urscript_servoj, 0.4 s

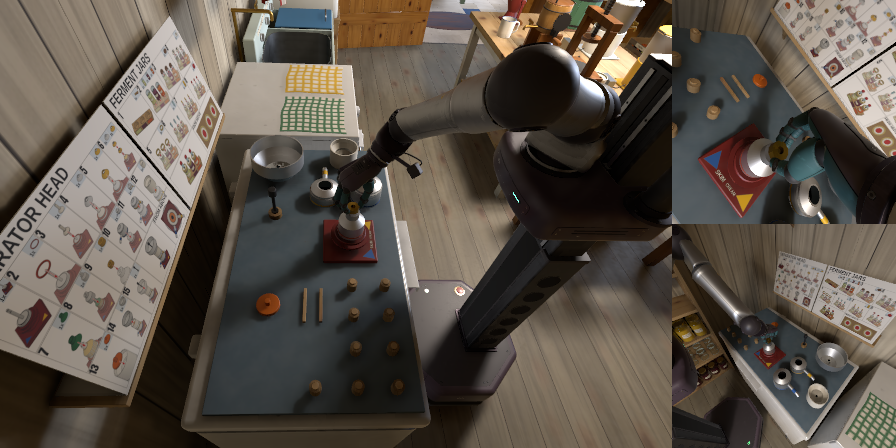R joints -38 65 -57 123 -52 -62 56, 488 -8 164, 3 -2 -100, 92 39 2, 23, tips 18 25 124, 23 64 125, 6 62 125, -10 43 56, -22 42 51. Torso joints 883. Base. Camera 562 585 801, -4 -64 -77, -100 1 4
servoj([-0.6619, 1.1334, -0.9896, 2.1407, -0.9138, -1.0901, 0.9763])
rq_move(194)
set_thumb([0.018, 0.025, 0.124])
set_index([0.023, 0.064, 0.125])
set_middle([0.006, 0.062, 0.125])
set_ring([-0.010, 0.043, 0.056])
set_little([-0.022, 0.042, 0.051])
set_torso([0.883])
set_base([0.000, 0.000, 0.0000])

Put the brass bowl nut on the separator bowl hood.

servoj([-0.8960, 1.0303, -0.8813, 2.1888, -0.4922, -0.3603, 1.4835])
rq_move(234)
set_thumb([0.021, 0.053, 0.115])
set_index([0.021, 0.046, 0.119])
set_middle([0.006, 0.051, 0.121])
set_little([-0.021, 0.041, 0.051])
set_torso([0.881])
set_base([0.000, 0.000, 0.0005])
